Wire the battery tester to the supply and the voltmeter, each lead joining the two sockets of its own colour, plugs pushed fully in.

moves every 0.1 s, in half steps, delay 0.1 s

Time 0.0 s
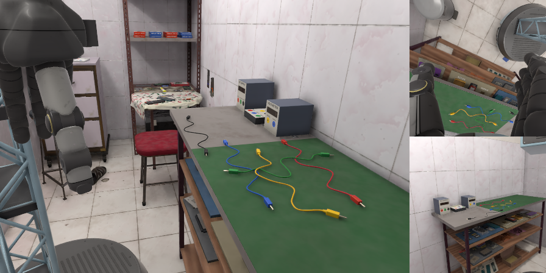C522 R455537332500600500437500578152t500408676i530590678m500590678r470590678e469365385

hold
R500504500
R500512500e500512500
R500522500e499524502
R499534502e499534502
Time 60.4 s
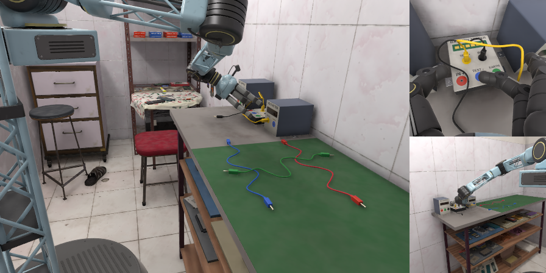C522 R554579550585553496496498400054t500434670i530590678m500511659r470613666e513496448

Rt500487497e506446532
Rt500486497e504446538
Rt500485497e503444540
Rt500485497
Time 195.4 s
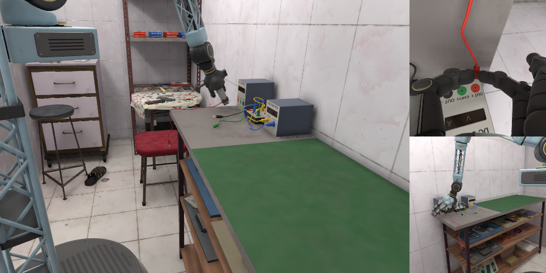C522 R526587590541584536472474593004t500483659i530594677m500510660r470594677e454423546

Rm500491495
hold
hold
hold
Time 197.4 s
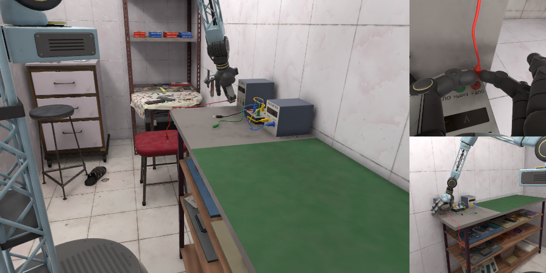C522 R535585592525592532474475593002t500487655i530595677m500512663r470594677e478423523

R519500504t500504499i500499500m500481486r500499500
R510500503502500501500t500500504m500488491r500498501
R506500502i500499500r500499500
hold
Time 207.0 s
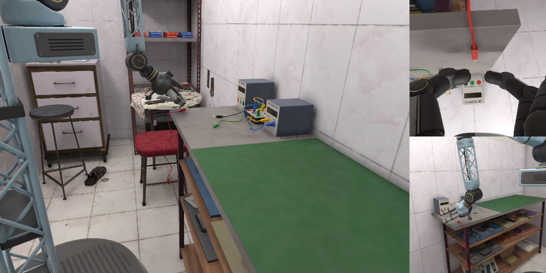C522 R476586574569568525476489596022t500476658i530625657m500521660r470625657e418424563

hold
R498504499
R498510499
R497522500500502497500
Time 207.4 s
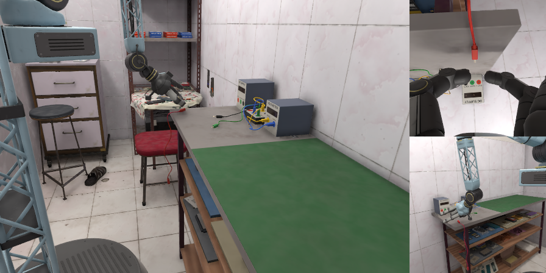C522 R476586574569568525476489597022t500476658i530625657m500521660r470625657e418424563

R494532501499502494500
R493536500501502496500
R497532498
R500524500
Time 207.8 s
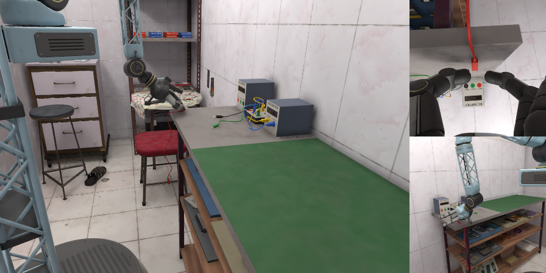C522 R475592574571566524477490597022t500476658i530625657m500521660r470625657e416431567

R500520500500500500500
R498512499
R498506499
R498506499500500500500
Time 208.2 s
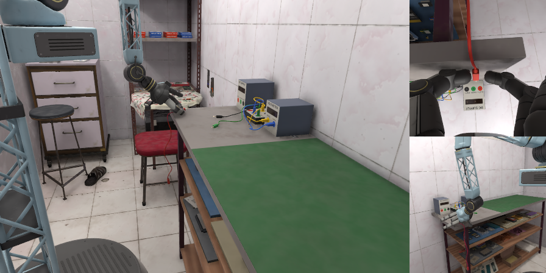C522 R475596574572565524478490597021t500477657i530625657m500521660r470625657e416436569

Rt500499501
Rt500498501
hold
Rt500500501m500498500
Rt500504501m500495500
R496504499
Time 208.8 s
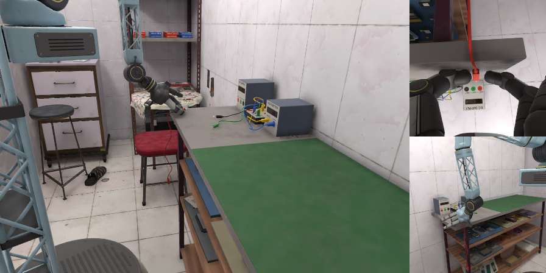C522 R475596573572565524477490597020t500477657i530625657m500521660r470625657e416436569

Rt500504501m500495500
Rt500503501m500495500
Rt500503501m500495500
R499506502t500503500m500495500
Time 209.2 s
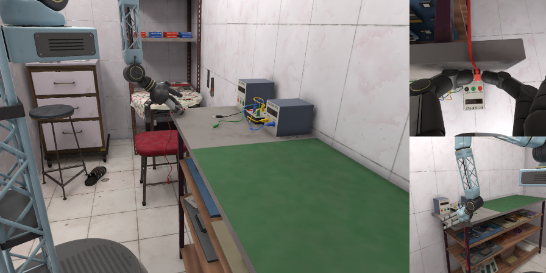C522 R475596573572565523477490597011t500481657i530625657m500515660r470625657e416436569

Rt500501499i500499500m500496498r500499501
Rt500505497i500496503m500489493r500496504
R499504502t500510494i500493506m500482488r500493506
Rt500511494i500492506m500481488r500491508
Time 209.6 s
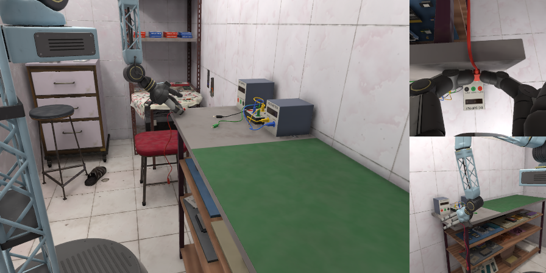C522 R475596573572565523477490597007t500482657i530623658m500513660r470624658e416436569

Rt500512494i500492506m500481488r500491507
R500502500i500492506r500493505
Rt500512494i500492505r500494504
Ri500492505r500495503
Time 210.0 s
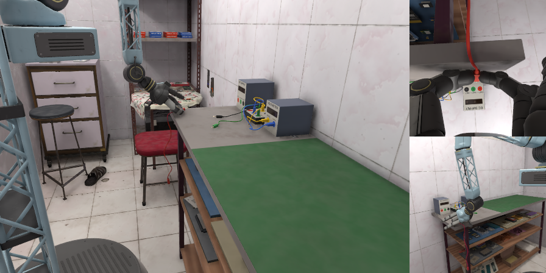C522 R475597573572565524477490597005t500483656i530613666m500512659r470612667e416436569

Ri500492505r500494503
R500498500i500492505r500494503
R504494501i500492505r500493504
R513486502t500510495i500493504m500483490r500492504
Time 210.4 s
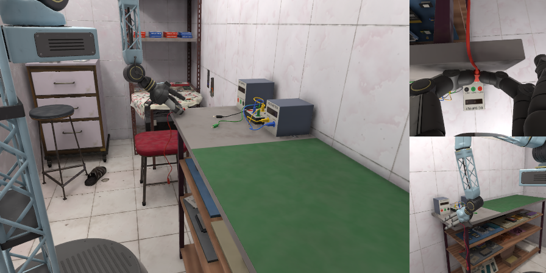C522 R475596574572565524477490597005t500483656i530604672m500512659r470605672e416436569

R522478507500500503500t500507497i500495502m500488494r500493504
R542474514500498510500t500505498i500497501m500491496r500495502
R563474520501496516500i500498501r500496501
R582480524503496522500i500498501m500490495r500498500e579448449
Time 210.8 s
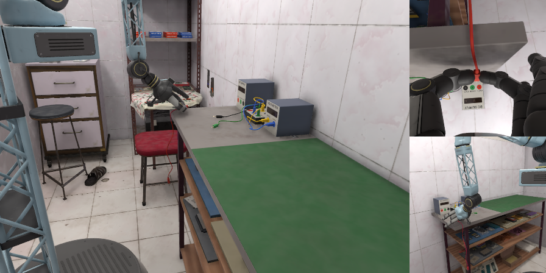C522 R480592576570567524477489597006t500483657i530596676m500512660r470597676e420430566

R593482530504494528500t500507497m500487493r500499500e574454448
R597486531503494530500t500509496i500499500m500485491e566464452
R600488530502494531500t500510495m500483490e575476451
R601492526501494528500t500512494m500481488e589484445
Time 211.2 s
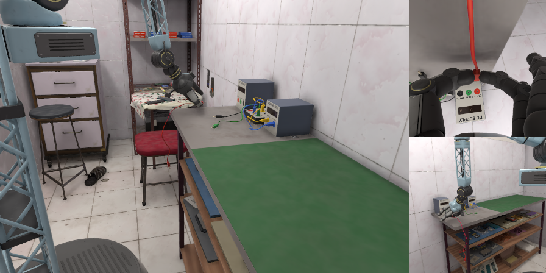C522 R498589582556579527476484596005t500483657i530594677m500512660r470594676e434422556

R596494522502496521500m500480487e599494439
R583496520502496514500e588502443
R565498517e562508461
R548500513e540512477
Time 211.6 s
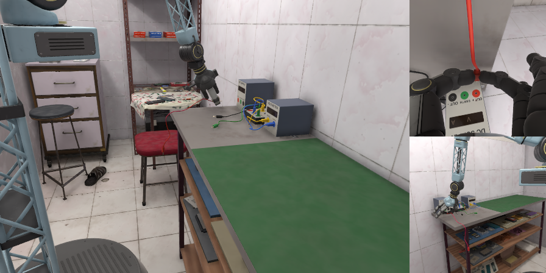C522 R518588588542586529476480595005t500483657i530594676m500512660r470594676e452420546

R536500509t500511494m500482488e525510486
R525500506t500507496i500498501m500487492r500498501e516508492
R516498505t500504498m500491495e509504494
Ri500499500r500499501e505502496
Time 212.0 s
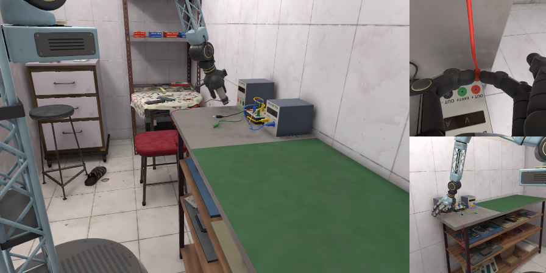C522 R527588590541586529476479595005t500483657i530594677m500512660r470594676e458422543

R502498501r500501500
Ri500501499
hold
hold
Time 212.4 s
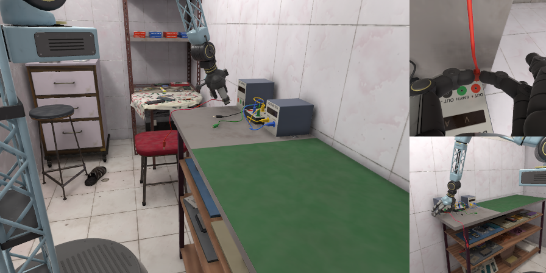C522 R528588591541586530476479595006t500483657i530593677m500512660r470594677e459423542

R500500500
hold
hold
hold
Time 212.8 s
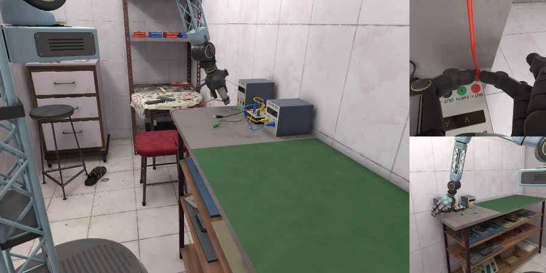C522 R528588591541586530476479595006t500483657i530593676m500512660r470594677e459423542

hold
hold
hold
hold
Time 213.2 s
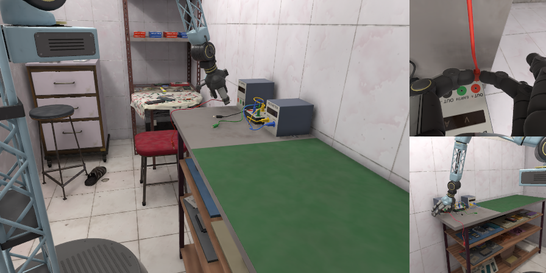C522 R528588591541586530476479595006t500483657i530593676m500512660r470594677e459423542

hold
hold
hold
hold
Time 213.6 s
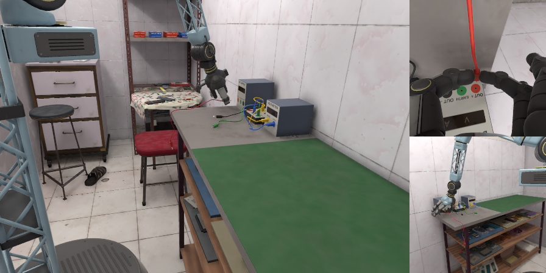C522 R528588591541586530476479595006t500483657i530593676m500512660r470594677e459423542

hold
hold
hold
hold
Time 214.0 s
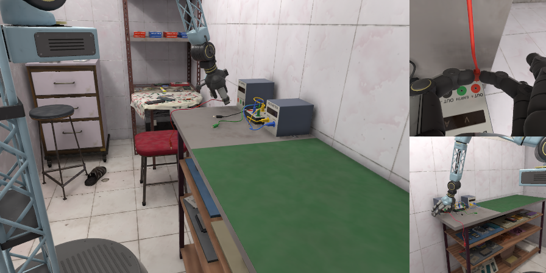C522 R528588591541586530476479595006t500483657i530593676m500512660r470594677e459423542

hold
hold
hold
R504500501
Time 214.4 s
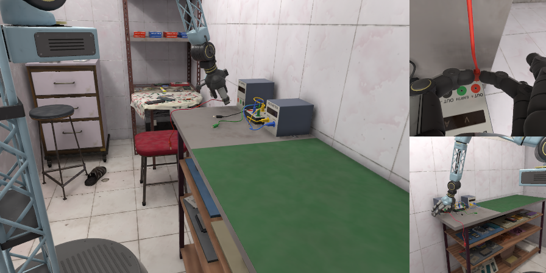C522 R528588591541586530476479595006t500483657i530593676m500512660r470594677e459423542

R510500503
R521500506
R529498504500500497500
R532498504
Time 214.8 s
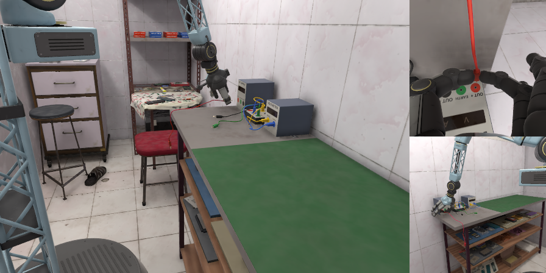C522 R530588591541586530476479595006t500483657i530593676m500512660r470594677e460423542

R528500506
R522500504
R516500505
R509498504
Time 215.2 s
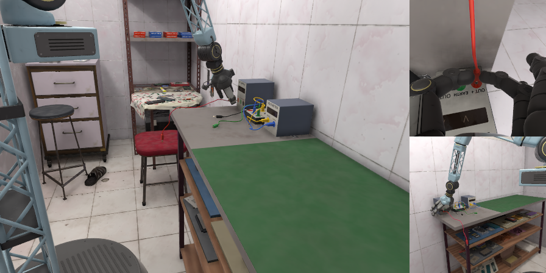C522 R536588593542586529475480595006t500483657i530593676m500512660r470594677e462425541

R504500501
Rt500506497i500501500m500490494
Rt500507496m500488493
Rt500508496m500486492
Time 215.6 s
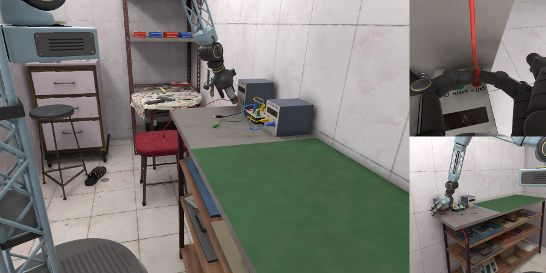C522 R537588593542586529475480595006t500483657i530594676m500512660r470594677e463426541

Rt500510495m500484490
Rt500511494m500482489
Rt500512494m500480488
hold
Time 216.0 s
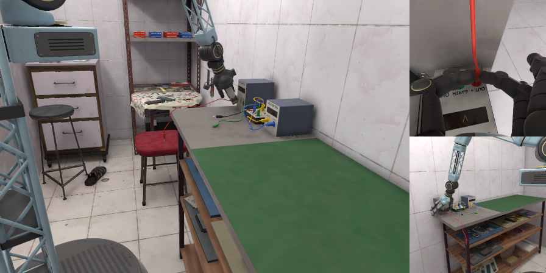C522 R537588593542586529475480595005t500483657i530595676m500512659r470594677e463426541

R504500501
R506500502
hold
hold
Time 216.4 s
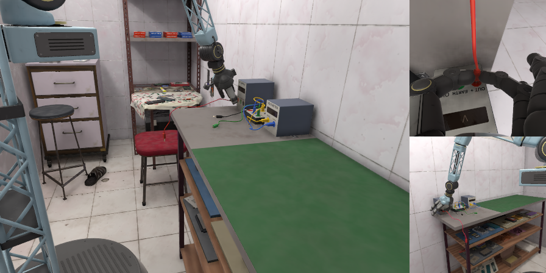C522 R538588593542586529475480595005t500483657i530595676m500512659r470594677e463426541

R509500502
R513502502
R515504504
R513504502
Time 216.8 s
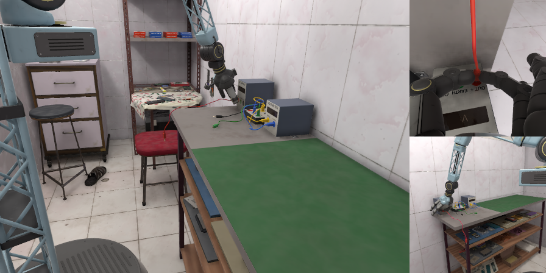C522 R539588593542586529475480595005t500483657i530595676m500512659r470594677e463427541

R513500502
R514498505
R514500505
R515504506
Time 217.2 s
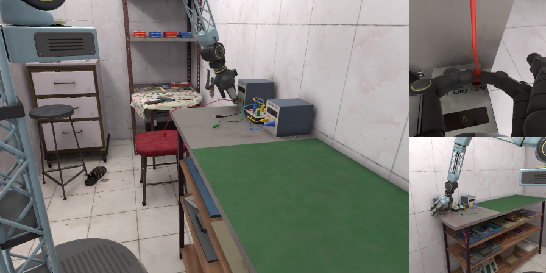C522 R539588594542586529475480595005t500483657i530595676m500512659r470594677e464427541

R515504504
R514500501
R516502502
R516504505
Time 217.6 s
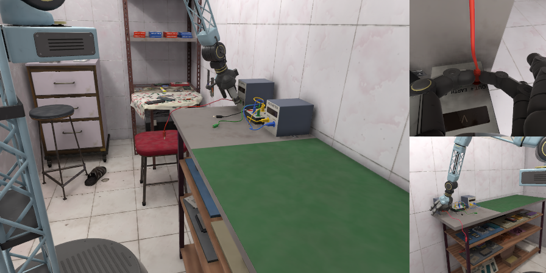C522 R540588594542586529475480595005t500483656i530595676m500512659r470594677e464427541

hold
hold
hold
hold
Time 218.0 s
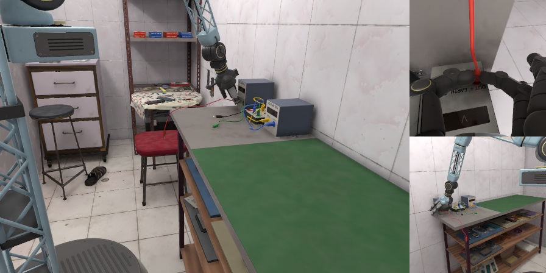C522 R540588594542586529475480595005t500483656i530595676m500512659r470594677e464428541

hold
hold
hold
hold
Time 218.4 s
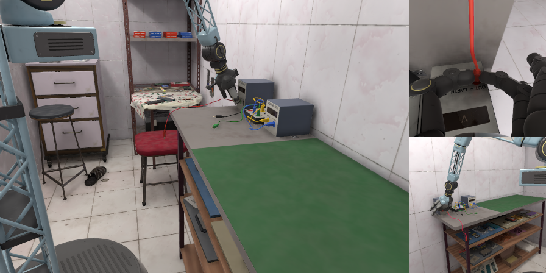C522 R540588594542586529475480595005t500483656i530595676m500512659r470594677e464428541

hold
hold
hold
Re503508502
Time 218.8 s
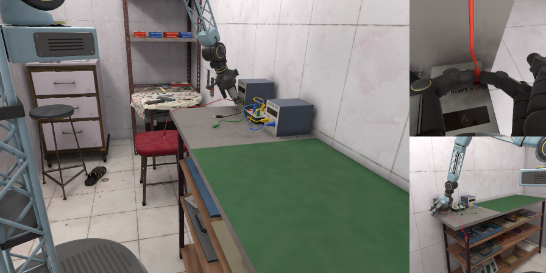C522 R540588594542586529475480595005t500483656i530595676m500512659r470594677e464428541

Re498508506
Re498508506
Re498508506
Re498508506
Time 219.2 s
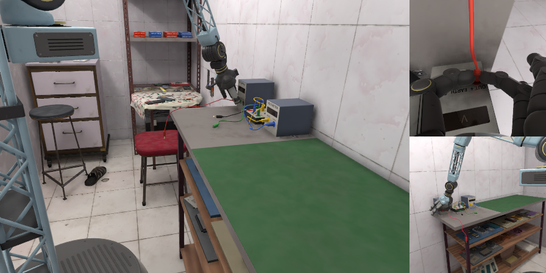C522 R540588594542586529475480595005t500483656i530595676m500512659r470594677e463428542

Re498508506
Re498508506
R515504506502500501500e498510506
Re498510506
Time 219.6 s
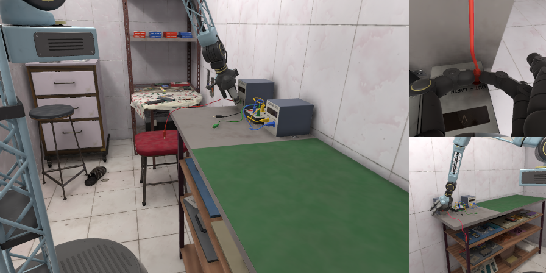C522 R540588594542586529475480595005t500483656i530595676m500512659r470594677e461428544

hold
Re498508506
hold
Re496510509
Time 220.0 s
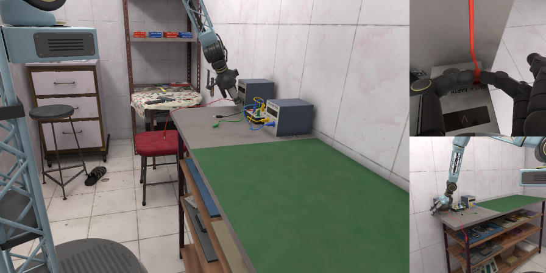C522 R540588594542586530475479595005t500483656i530595676m500512659r470594677e458429546

Re490510513
Re492510511
Re492512511
Re490512513
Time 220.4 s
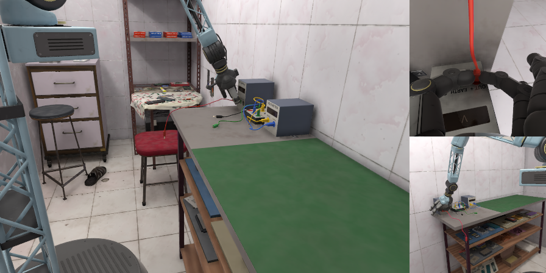C522 R540588594542586530475479595005t500483656i530595676m500512659r470594677e454430550

R514502505e489514514
Re485516516
Re483520520
Re478522523
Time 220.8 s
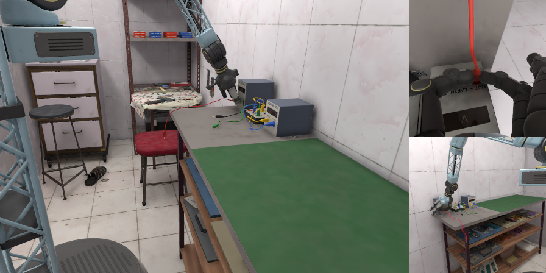C522 R540588594542586530475479595005t500483656i530595676m500512659r470594677e449433555

Re474526525
Re470530527
Re468534529
Rt500509496m500485492e466536529
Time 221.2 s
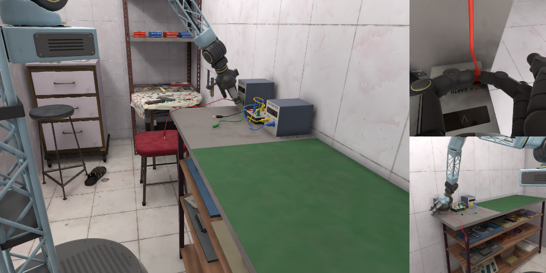C522 R540588594542586530475479595005t500483656i530595676m500511659r470594677e440438561

R508500503t500503499m500494498
R502498501t500499500m500499500
R501492498m500501500
R501484496
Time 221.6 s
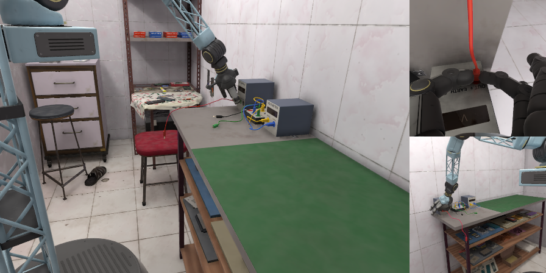C522 R540588594542586530475479595007t500481657i530595676m500512659r470594677e434442565

R497468490t500499499m500501499e492472494
R492450484500498500500t500497500i500509496m500505500r500509496e484458491
R479442472500486500500t500494501i500517491m500509501r500517491e480452490
R468446456497470500500i500517490r500521487
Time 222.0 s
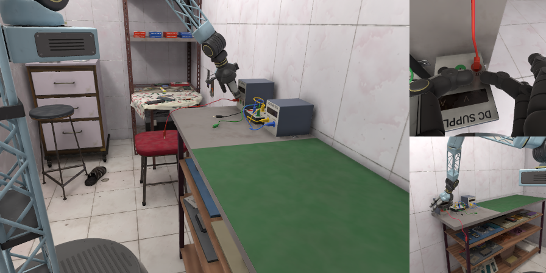C522 R539579591541586531473479594012t500480656i530600674m500515659r470599675e432436564

R473464457498458499500t500497501i500516489r500519487
R479482462500448500500i500514489r500514489
R485494464499444502500i500511492r500509493
R488496463498444499500i500507495e537508488
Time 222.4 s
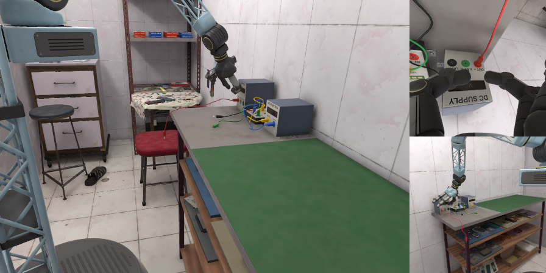C522 R533572583530586542444480580022t500476657i530620661m500521660r470621660e431430562

R486498465498444499500r500502498e537510488
R485500466500444500500e542512484
R489498464500444500500r500501499
R488498463500444500500i500501499r500503497
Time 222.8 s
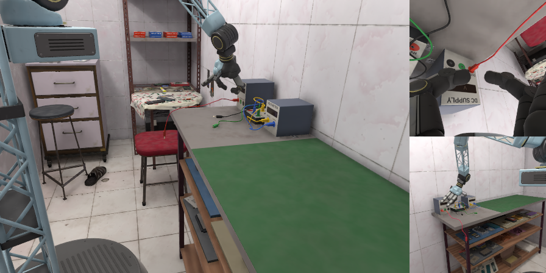C522 R530572575512586550416482551022t500476658i530623658m500521660r470621660e439431559

R488500466500444500500
R489502464500444500500i500502498r500504496
R490502463500444500500
R488500463500444500500
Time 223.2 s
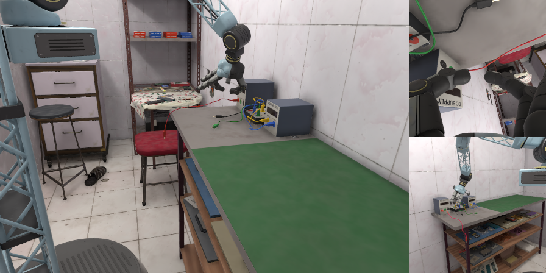C522 R527571568491586550402483512022t500476658i530623659m500521660r470621660e448434555

R489502464500446500500e529526492
R488502466500446500500
R488504466500444500500
R491502466501444498500
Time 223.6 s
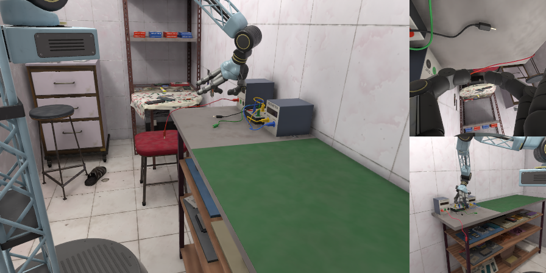C522 R524572560472586543406484471022t500476658i530623659m500521660r470621660e455439553

R491504466500446500500
R491504466500446500500
R491504466501444498500
R488504466501444498500
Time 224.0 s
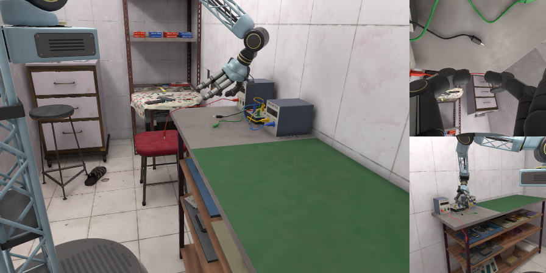C522 R522572552458586529426485435022t500476658i530623659m500521660r470621660e460443551

R488506466500446500500e501524508
R490506467500446500500e497524510
R491508468500446500500
R490508467500446500500
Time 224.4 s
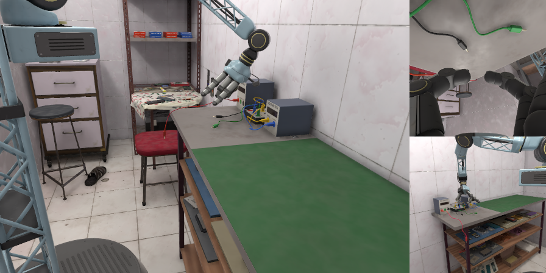C522 R520574544450586510459487410022t500476658i530623659m500521660r470621660e460447552

R490506467500446500500
R490508467500446500500
R491510466502444501500
R490510467502444501500e470522527
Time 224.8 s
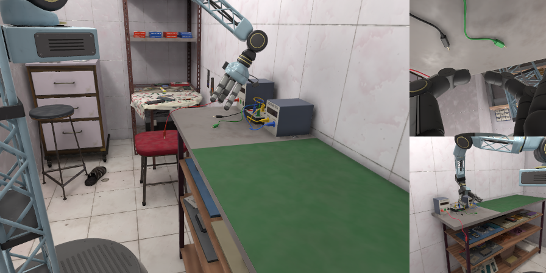C522 R518575536450586490499488401022t500476658i530623659m500521660r470621660e458449555

R490510470500446500500e460524533
R490514470500446500500e458514529
R491518466500446500500
R489522464500448500500
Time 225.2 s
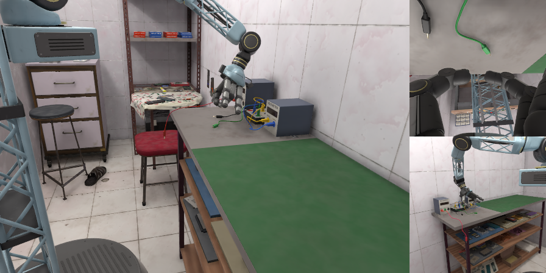C522 R516578528458586472539490409022t500476658i530623659m500521660r470621660e451453560

R490530473500462500500
R492534481498478499500
R498530489498490499500
R500518497
